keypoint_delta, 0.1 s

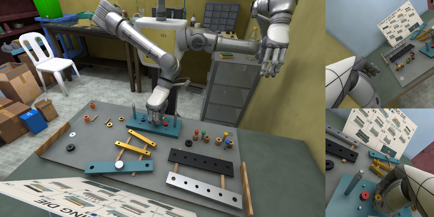R -11 466 496, 0 100 0, -58 -1 -82, 11, tips 16 36 134, 26 63 135, 7 64 135, -12 46 61. L 391 243 571, 0 100 0, 27 0 96, 104, tips 9 10 133, 25 -112 135, 7 -113 135, -11 -113 131. Base. Camera 517, 1 63 78, 100 -2 0

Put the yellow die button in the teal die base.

R500503500493499492506499511t500528489i498487495m499486493r500500500 L500500500500500500500500500 B500500500
